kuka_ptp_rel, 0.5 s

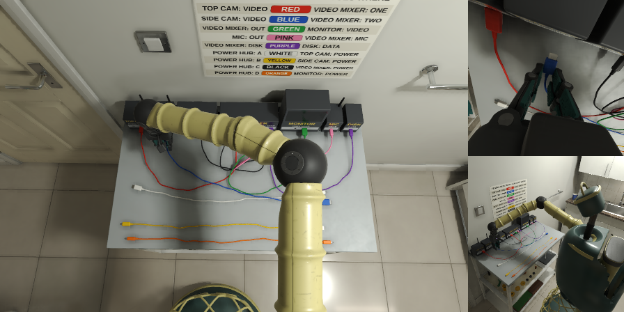R joints 106 8 60 81 -68 -67 67, 804 117 61, 0 -1 -100, -5 -100 1, 20. Torso joints 611. Base. Camera 371 -115 1119, 33 -1 -94, -4 -100 0

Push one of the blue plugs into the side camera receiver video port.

PTP_REL {A1 -1.13, A2 -0.72, A3 -0.56, A4 -2.44, A5 0.18, A6 0.29, A7 -1.61}
GRIP(0.1)
